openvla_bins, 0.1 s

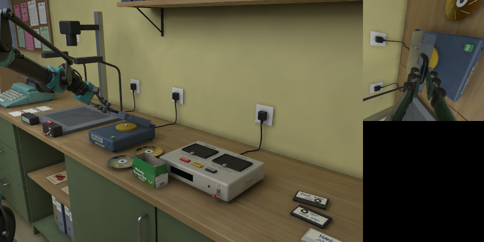R -332 -55 1418, 52 48 71, -46 85 -24, 11. Camera 555, 0 -95 -30

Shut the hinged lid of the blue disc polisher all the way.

125 140 129 129 128 127 19
